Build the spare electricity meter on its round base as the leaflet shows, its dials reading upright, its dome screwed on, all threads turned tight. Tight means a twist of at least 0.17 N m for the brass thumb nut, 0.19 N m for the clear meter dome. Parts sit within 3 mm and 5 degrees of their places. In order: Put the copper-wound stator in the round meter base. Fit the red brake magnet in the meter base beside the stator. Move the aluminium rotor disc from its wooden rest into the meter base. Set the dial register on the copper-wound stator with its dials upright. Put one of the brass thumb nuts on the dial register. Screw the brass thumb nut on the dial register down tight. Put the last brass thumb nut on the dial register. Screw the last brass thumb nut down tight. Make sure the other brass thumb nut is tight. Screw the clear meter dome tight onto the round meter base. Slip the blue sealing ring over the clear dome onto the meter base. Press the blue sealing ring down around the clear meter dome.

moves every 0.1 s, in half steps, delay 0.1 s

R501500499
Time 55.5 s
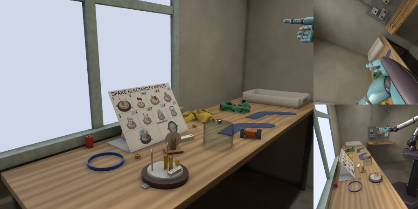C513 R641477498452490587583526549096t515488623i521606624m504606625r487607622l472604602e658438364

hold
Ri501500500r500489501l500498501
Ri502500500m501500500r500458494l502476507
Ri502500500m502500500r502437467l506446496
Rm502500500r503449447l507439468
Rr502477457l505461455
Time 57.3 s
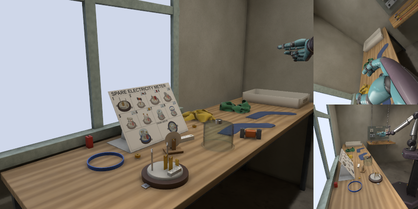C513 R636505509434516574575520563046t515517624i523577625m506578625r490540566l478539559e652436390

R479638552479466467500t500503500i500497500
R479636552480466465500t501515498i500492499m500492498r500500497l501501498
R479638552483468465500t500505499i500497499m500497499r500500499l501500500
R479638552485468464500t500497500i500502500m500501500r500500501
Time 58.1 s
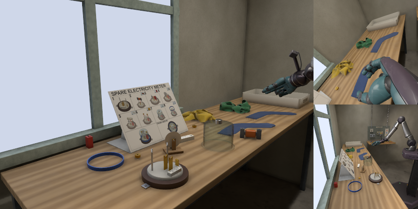C513 R628552525427555540552509585041t515519624i523575626m506575625r490540566l479539560e649453433

R475638550492468462500e471592599
R475636550494468462500
R476632549496470463500
R482616540496476469500
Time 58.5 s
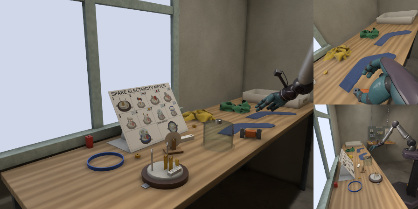C513 R624576533434572524537503593042t515518624i523575626m506575625r490540566l479539560e644468448

R485594527498482479500
R493562513500490486500
R497532506
hold
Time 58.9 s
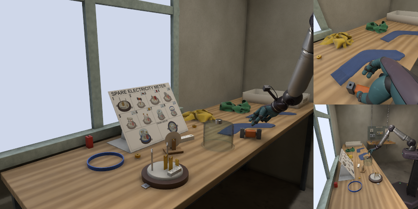C513 R622591537442580516528501596042t515518624i523575626m506575625r490540566l479539560e642478454

R501502499
hold
hold
hold
hold
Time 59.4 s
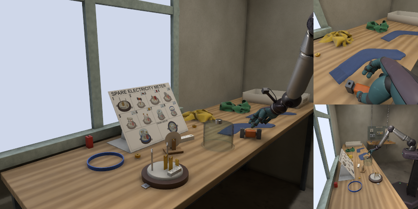C513 R622592538443580517528500596042t515518624i523575626m506575625r490540566l479539560e642478455

hold
R501496496
hold
hold
R501498499
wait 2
R503522497
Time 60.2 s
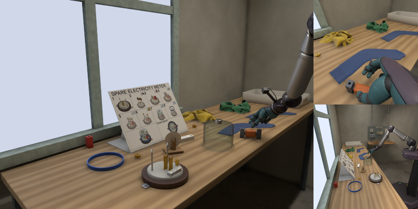C513 R622592537443580517528500596042t515518624i523575626m506575625r490540566l479539560e642478454

R504546493501500501500t500506500i500494500m500496500
R504566493e483554527
R503566494i500494500m500495500e484556526
R500548497t500504500i500494500m500496500e488542519
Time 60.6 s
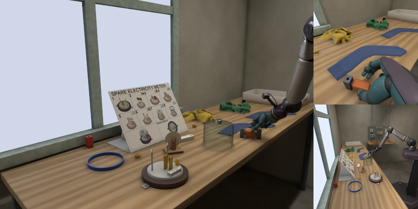C513 R623600537442580517528499596032t515524624i523569626m506571625r490540565l479539560e640484458

Rt499500500i500494500m500496500e492528512
Rt500498500i500494500m500496500
Ri500494499m500496500
Ri500499499m500496500
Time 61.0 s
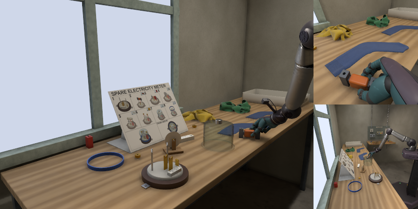C513 R623604537442580517528500596027t515523624i524563626m506566625r490540566l479539560e639487459

Rm500496500
Rm500496500
Ri500501500m500495500
Rt500506499i500499500m500498499
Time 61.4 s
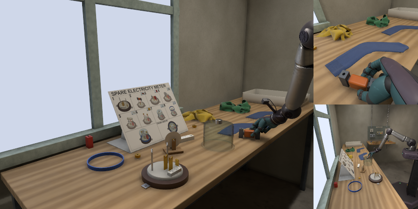C513 R623604537442580517528500596026t515522624i524563625m506562625r490540566l479539560e639487459

Rt501518496i499493498m500494497r500500497l500500498
Rt502528491i498488496m500490494l501500497
Rt503529491i498488496m499487494r500500497
R503484500t503528491i498487496m499485494r500500497l501501497
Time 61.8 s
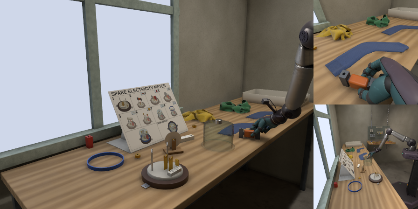C513 R623604537442580517528500596021t515526624i523562625m506561625r490540563l479539557e639487459

R503458500r500500497
R496424496500498500500m500485493r500500497l500500498
R487386488500496500500t503528490r500500497l500500498e518414454
R467368474500490503500e516402441
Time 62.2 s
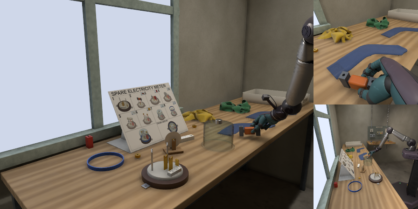C513 R622595536442580517527500596020t515526624i523561625m507561625r490540560l479539555e640480455

R440372455500482503500m499486493r500501497l500501498e510404433
R416388438500476503500e505414433
R398404427500472503500
R388418420500470500500r500501499l500501498
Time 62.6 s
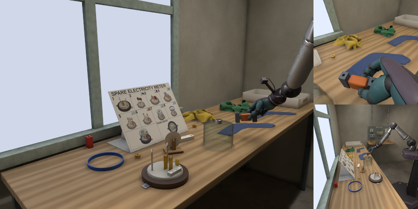C513 R610576528440579510516500599020t515526624i523561625m507561625r490541557l478540553e641465444

R383430418500468503500
R378444414500466503500
R377456412500466503500t504528490m498486493r499501499
R374466409500466503500
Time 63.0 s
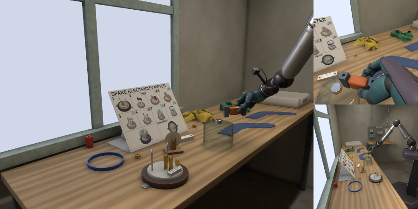C513 R590566514438579499498500600020t515526624i523561625m507561625r490542556l478541551e640457436

R372474408500466503500e472486474
R372482408500466503500e467494480
R371488410500464503500e464500486
R372494408499464501500
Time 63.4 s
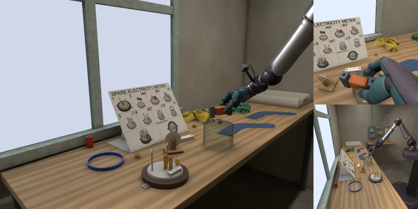C513 R569563499439578487479500598020t515526624i523561625m506561625r490542556l478541551e635455432

R371496410499464501500
R371500410499466501500
R371500410499466504500
R371504407499466504500
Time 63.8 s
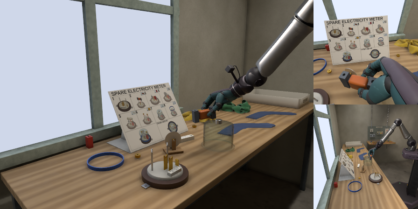C513 R547563484443578475460500592020t515526624i523561625m506561625r490542556l478541551e629457432

R371506407499466504500e449530510
R372510408500466503500e445536512
R371514410500466503500e441544513
R372518411500466503500e437552515
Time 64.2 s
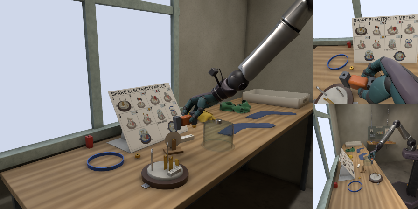C513 R526566469447577464443500582020t515526624i523561625m506561625r490542556l478541551e620462433

R377522412499466501500e431556509
R394526423499472501500e432554505
R420530442499478501500
R452524463
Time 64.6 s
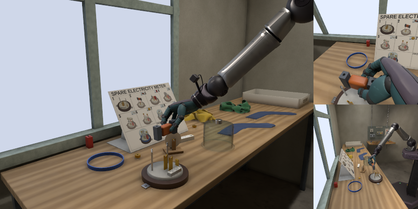C513 R508570456454576455430500571020t515526624i523561625m506561625r490542556l478541551e610471435

R478514482t503528490i499487495m500487494r500501500
hold
hold
hold
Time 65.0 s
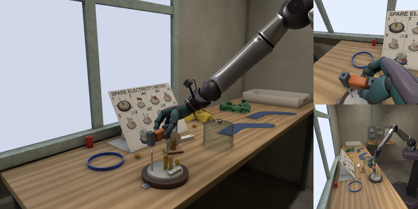C513 R504572454455576454428500570020t515526624i524561625m506561625r490543556l478541551e607473435

R504498496499500504500
R507500493496500507500
R508502488495500509500
R508502488495502509500
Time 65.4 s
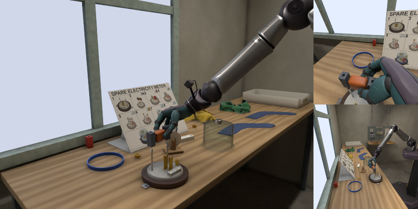C513 R505573453453574453428499570020t515526624i524561625m506561625r490543556l478541551e609474437

hold
R505498494
R504496498499500501500
R504496498
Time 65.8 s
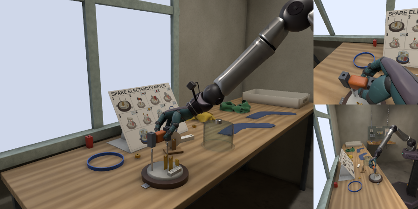C513 R505573452451573452429498570020t515526624i524561625m506561625r490543556l478541551e609475438

hold
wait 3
R506498497
hold
hold
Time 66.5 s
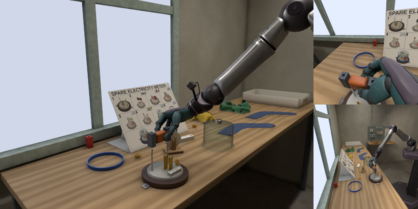C513 R505574452451572452429499570020t515526624i524561625m506561625r490543556l478541551e609475438

hold
R503494500499502499500
R503492500497504497500
hold
hold
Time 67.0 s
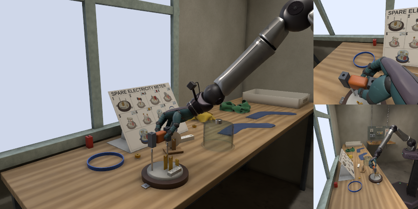C513 R505573452451573452430500571020t515526624i524561625m506561625r490543556l478541551e610474438

hold
hold
R503498497t505528490i497487495
R503502497501500499500
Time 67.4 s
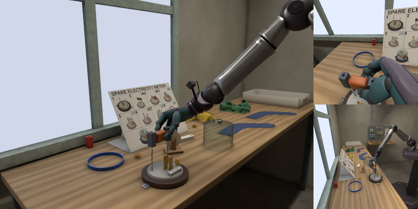C513 R505573452451573452430500571020t515526624i524561625m506561625r490543556l478541551e610474438

R503510497
R501518499
R501520499
R503520497
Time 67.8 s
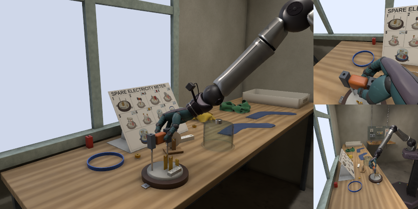C513 R505576452452573452430500571020t516526624i522561625m506561625r490543556l478541551e608476438

R504514498
hold
hold
hold
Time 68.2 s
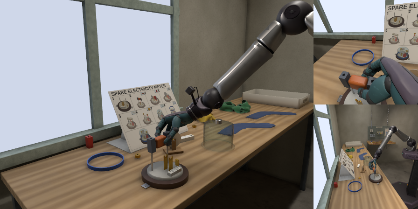C513 R505578452452573452430500571020t516526624i522561625m506561625r490543556l478541551e608477439

R503520497500500503500
R503546497500498506500
R504574496499498507500
R507590498499498507500t502528490m499488495
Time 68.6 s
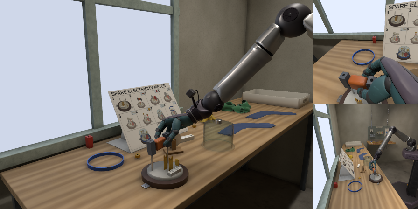C513 R505584452451572452429499571020t516526624i522561625m506561625r490543556l478541551e606481440

R504580498
R503564497t502521493i499489496m499490496
R503538497t501507499i500496499m500497499
Rt500499500i500501500m501501500
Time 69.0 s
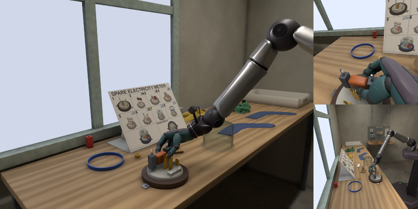C513 R505596452449571451429498570021t516526624i522562625m506561625r490543556l478541551e602490443

Rt500497500i500503500m501503500
Rt501496500i500504500m500503500
hold
R503496497t501495500
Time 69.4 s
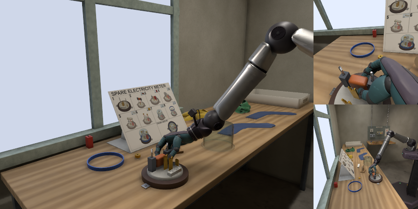C513 R505596452449571451429497570025t516526624i523566625m506565626r490543556l478541551e602491443

R503476497t501494500m500501499
R503450497t501493501
R504416498t501493501e525444488
R506396497500498500500t501492501e532432483
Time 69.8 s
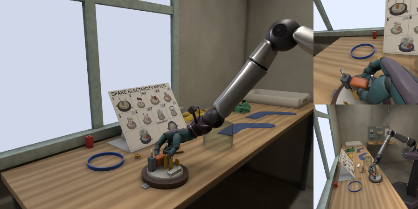C513 R505591452449571451429497570027t515525623i523566625m506566625r490543556l478541551e604487442

R506398497t502492501
R504418498t500498500m500502500r500499502l500499501
R503450500500500500500t499505500i500501500r500497503l500499503
Rt499507500i501501500r500498506l501498504
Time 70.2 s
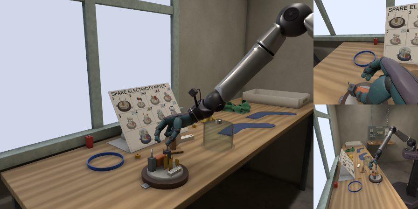C513 R505577452449571451428497570033t516519624i523567625m506567625r490542558l478541552e609477439

Ri501501500r500499505l501499505
Ri501501500l501500503
Rr500500502l500500502
Rt499501500r500500502l500500502
Rr500500502
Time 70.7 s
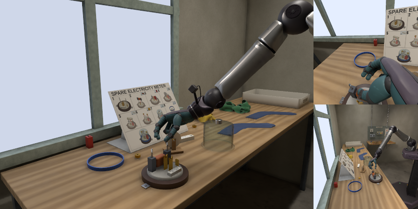C513 R505576452449571451429497570028t515525624i524568625m506568625r490541565l478539558e609477439

Rr500500502l501500502
R501496499r500500502
hold
Rl500500501
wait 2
R503498500 B500502500
B502508500
B504517500
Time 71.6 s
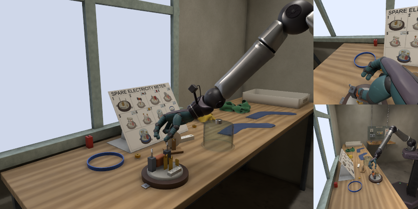C513 R505575452449571451429497570028t515525624i524568625m506568625r490541566l479539560e608477439

R499500499 B507527500
B509536499
B511544499
B512550499
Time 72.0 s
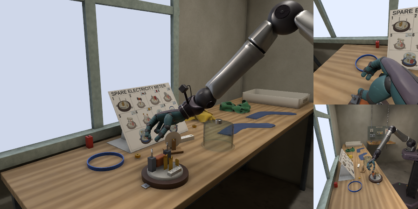C513 R492575453449571451429497570028t515525624i524568625m506568625r490541566l479539560e593477440

B513555500
B514560500
B515563499
B516565499
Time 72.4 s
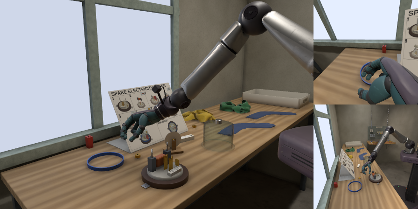C513 R468575453449571451429497570028t515525624i524568625m506568625r490541566l479539560e568477440

B516565499
B515565499
B515563499
B514559499
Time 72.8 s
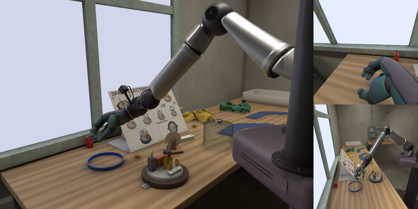C513 R440575455449571451429497570028t515525624i524568625m506568625r490541566l479539560e540477441

B513554500
B512548500
B510542500
B508534499
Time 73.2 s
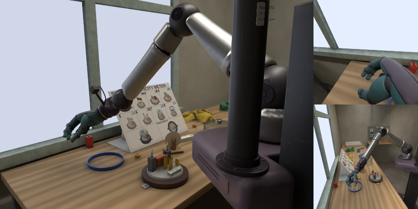C513 R417575455449571451429497570028t515525624i524568625m506568625r490541566l479539560e518476442

B506525499
B504516500
hold
hold
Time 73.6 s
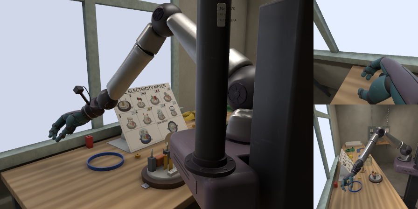C513 R407575456449571451429497570028t515525624i524568625m506568625r490541566l479539560e511476442

hold
hold
hold
hold
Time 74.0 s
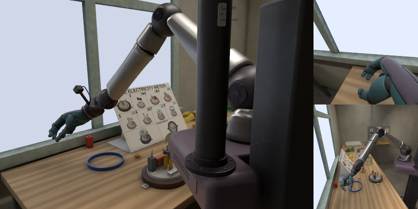C513 R407575456449571451429497570028t515525624i524568625m506568625r490541566l479539560e511477442

hold
hold
hold
Rt500497501i499505501m500497499
Rt500486502i498517502m499485488
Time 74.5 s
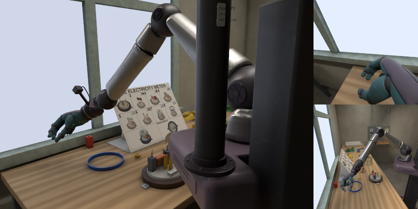C513 R407575456449571451429497570029t515525624i524569626m506567625r490541566l479539560e511477442

Rt500473501i496529501m499479472
Rt500468498i495529498m500482460
Rt500476497i494520496m501491468
Ri495509497m501497482
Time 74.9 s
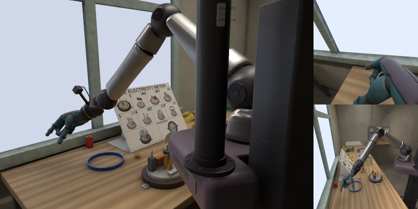C513 R407575456449571451429497570066t515493624i518602625m506545584r490541566l479539560e511477442

Rm500498493
Rm500500494
R503498500t500507501i499496501m500500496
R505500510501510499500t501516501i500489501
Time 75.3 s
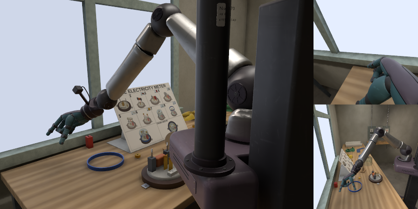C513 R407575456449571451429497570069t515490624i515604624m506544575r490541566l479539560e511477442

R508504524504524498500t500515501i500489501
R516510542506540497500t500512500i500487500e454478441
R520512557508554494500t500512500i500487500e427474405
R522514570508566491500t500514500i500487500e408482379
